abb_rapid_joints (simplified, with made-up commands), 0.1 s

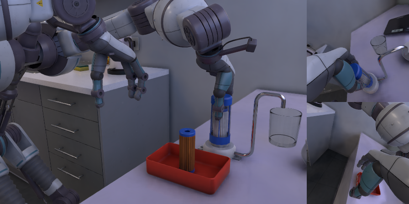R joints -19 113 61 121 118 -55 -16, 593 -214 193, -1 0 -100, 45 89 0, 85, tips 21 5 154, 30 111 155, 6 111 155. L joints 136 -2 -110 59 92 -111 139, 838 -74 135, 0 0 -100, -8 -100 0, 45, tips 22 -22 153, 30 -88 155, 6 -86 155. Torso joints 410. Camera 906 -807 367, -33 90 -28, 94 34 -2
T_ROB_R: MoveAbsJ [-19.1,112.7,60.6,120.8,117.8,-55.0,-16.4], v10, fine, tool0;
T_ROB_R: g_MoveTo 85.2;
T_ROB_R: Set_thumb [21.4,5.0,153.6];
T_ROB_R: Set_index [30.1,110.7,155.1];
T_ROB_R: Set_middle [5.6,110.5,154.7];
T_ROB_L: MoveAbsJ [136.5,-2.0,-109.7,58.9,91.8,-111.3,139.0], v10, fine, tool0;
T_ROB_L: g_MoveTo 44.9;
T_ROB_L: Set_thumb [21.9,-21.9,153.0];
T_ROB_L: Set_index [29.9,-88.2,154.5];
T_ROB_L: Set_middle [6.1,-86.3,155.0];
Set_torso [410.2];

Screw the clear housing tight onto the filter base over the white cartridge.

T_ROB_R: MoveAbsJ [-19.2,112.9,60.5,120.7,117.8,-54.9,-16.5], v10, fine, tool0;
T_ROB_R: g_MoveTo 85.4;
T_ROB_R: Set_thumb [21.5,5.0,153.6];
T_ROB_R: Set_index [30.0,110.9,155.0];
T_ROB_R: Set_middle [5.6,110.8,154.7];
T_ROB_L: MoveAbsJ [138.7,4.3,-109.6,72.6,83.5,-99.2,122.3], v600, fine, tool0;
T_ROB_L: g_MoveTo 29.9;
T_ROB_L: Set_thumb [24.5,-60.6,142.1];
T_ROB_L: Set_index [29.5,-63.7,147.8];
T_ROB_L: Set_middle [6.8,-75.8,151.9];
